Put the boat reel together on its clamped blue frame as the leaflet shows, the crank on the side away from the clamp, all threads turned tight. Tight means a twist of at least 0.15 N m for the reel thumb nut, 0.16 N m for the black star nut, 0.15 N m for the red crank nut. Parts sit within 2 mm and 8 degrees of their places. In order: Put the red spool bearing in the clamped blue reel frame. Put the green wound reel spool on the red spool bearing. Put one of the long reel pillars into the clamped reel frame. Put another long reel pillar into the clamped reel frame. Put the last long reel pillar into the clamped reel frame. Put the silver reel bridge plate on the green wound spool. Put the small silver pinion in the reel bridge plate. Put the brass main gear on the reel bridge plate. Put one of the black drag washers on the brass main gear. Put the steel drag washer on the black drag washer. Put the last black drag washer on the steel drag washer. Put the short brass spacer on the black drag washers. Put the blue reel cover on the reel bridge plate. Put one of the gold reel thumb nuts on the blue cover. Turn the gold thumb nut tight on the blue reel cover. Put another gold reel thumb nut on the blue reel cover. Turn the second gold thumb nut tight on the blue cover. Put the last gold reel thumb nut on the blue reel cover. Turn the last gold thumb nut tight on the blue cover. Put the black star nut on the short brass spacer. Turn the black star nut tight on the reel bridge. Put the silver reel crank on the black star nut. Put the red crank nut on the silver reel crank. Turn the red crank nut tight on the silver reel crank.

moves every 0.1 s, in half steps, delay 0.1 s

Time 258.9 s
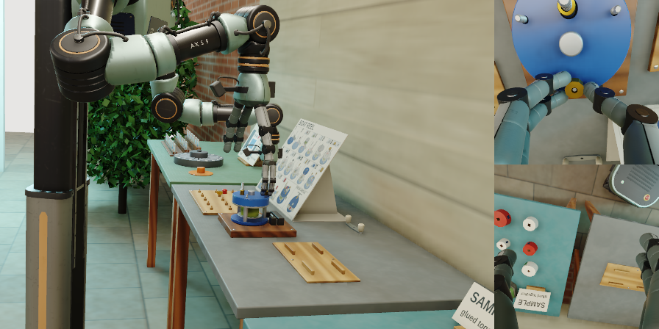C510 R504542527503600500453501588126t500425646i512574647m488574647e432506497 L520598698500600500488500599013t500515646i512486648m488484647e441537700

L498500501500510500500t500484493i500512495m500512496
L498498501500524500500t500484493i500513495m500512496
L498498501500536500500t500483492m500512495
L498498501500540500500i500514494m500513495
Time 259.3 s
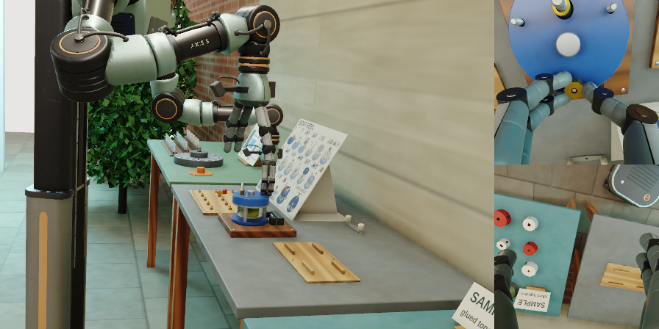C510 R504542527503600500453501588126t500425646i512574647m488574647e432506497 L520598699500600500496500600010t500514645i512487647m488487646e441537700

L498498501500540500500t500481490i500516493m500514494
L498498501500540500500t500478489i500517492m500516493
L498498501500540500500i500518492
L498498501500542500500
